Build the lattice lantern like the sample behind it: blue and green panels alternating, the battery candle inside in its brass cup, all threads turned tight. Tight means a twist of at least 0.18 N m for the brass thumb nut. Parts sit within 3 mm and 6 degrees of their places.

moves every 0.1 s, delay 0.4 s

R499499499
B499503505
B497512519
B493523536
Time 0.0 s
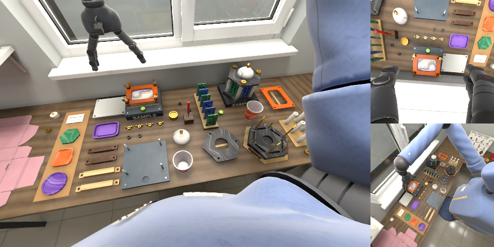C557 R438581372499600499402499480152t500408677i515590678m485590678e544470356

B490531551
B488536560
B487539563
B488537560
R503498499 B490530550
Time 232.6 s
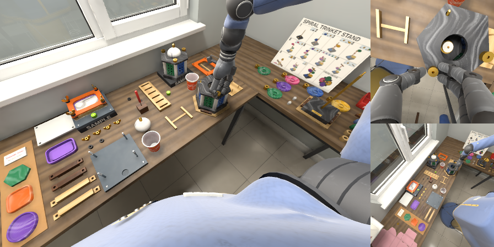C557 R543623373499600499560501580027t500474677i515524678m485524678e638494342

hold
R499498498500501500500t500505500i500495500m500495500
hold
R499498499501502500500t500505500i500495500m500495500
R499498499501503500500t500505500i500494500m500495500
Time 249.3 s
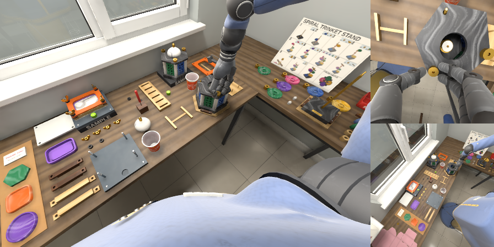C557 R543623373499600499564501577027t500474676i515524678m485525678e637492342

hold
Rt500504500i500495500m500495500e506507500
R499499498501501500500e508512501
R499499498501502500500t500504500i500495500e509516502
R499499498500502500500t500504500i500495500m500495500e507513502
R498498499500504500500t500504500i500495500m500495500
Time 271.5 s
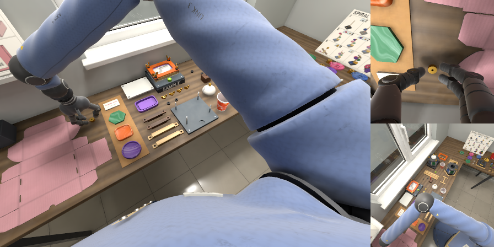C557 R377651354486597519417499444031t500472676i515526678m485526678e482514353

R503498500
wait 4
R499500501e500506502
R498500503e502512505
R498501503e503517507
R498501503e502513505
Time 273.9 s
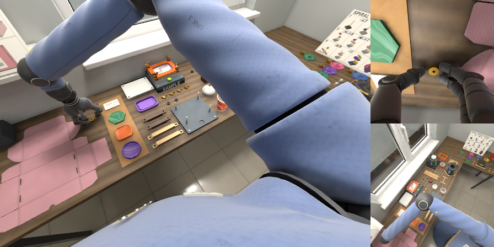C557 R375656357485597519417498444031t500472676i515525677m485526678e483522356

hold
Rt500504500i500495500m500495500
R500498499
Rt500504500i500495500
R500498499500501500500t500504500i500496500m500496500
R502499497499500499500t500502500m500498500
R504499494497499498500t500504499i500496499m500496499
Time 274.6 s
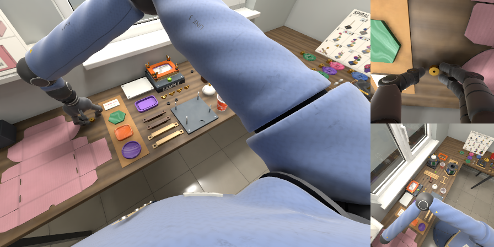C557 R376655357485597519417499444031t500472676i515526678m485526678e483522355

R506499491496499497500t500504499i500496499m500496499
R507499488496500497500t500504499
R508499487495500497500
R509499486494500496500t500501500m500499500
R509500486494500496500
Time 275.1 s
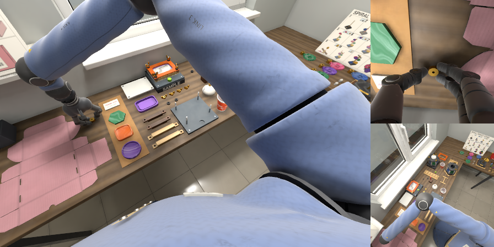C557 R377655356487598517417499444019t500478676i515520678m485520678e483522355

R508500486495500496500
R509501487495500496500
R508501488495500496500t500501500i500501500e498502499
R507501490495501497500t500499500m500500501
R505501491496500497500
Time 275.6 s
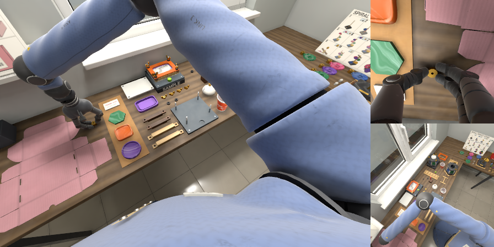C557 R381655349493599508417499444015t500480676i515517677m485518677e484523356

R503501495498500498500
Rt500501500m500499499
R501500499t500502500i500499500m500498499
Rt500503500m500497499
hold
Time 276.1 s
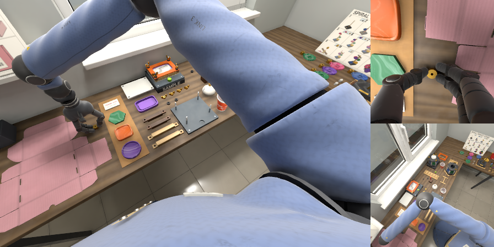C557 R385655344499600500417499444017t500479676i515517677m485519678e484523356

hold
Rt500501499m500498499
Ri500501500
Rm500498500
Rt500501500m500499500
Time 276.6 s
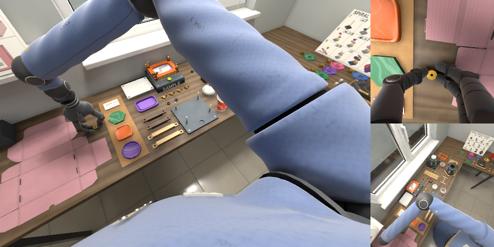C557 R385656343499600499417499444016t500479676i515517677m485519678e484524356

Rm500498500
Rt500501500m500499499
R500499499500501500500t500499500m500501500
R500499501t500498500i500502500m500502500
R500499502500499500500t500496500i500504500m500504500
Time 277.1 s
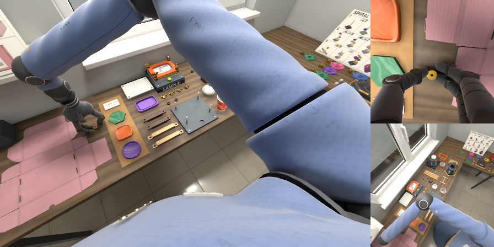C557 R385656343500600499417499444017t500479676i515518677m485520678e484524356

R499499503
R499499503t500498500i500504500
R500499503t500499500i500503500
R500499503i500503500
R500500502t500499500
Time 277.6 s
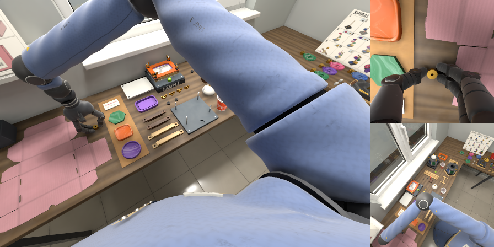C557 R385656344500600499417499444022t500476676i515520677m485522678e484524356

R500501500
R500502499
R500502499
R501499499m500501500
Ri500500501
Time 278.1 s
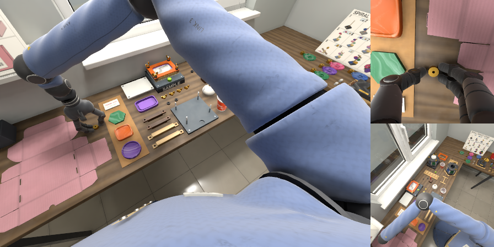C557 R384656346500600499417499444027t500474676i515524677m485524678e483524356

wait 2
R500499499
Ri500501500
Rt500504500i500495500m500496500
hold
Rt500504500i500495500m500496500
Rt500504500i500495500m500496500
Rt500504500i500495500m500496500
